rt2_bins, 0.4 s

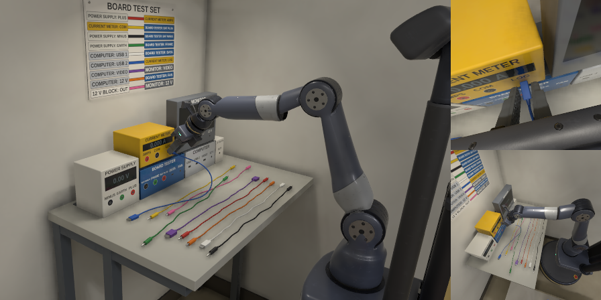R 699 45 147, 66 0 -75, 0 -100 0, 19. Base. Camera -85 1008 569, 49 -81 -32, -85 -53 6

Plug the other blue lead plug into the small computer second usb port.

0 101 135 144 127 127 135 211 128 128 128
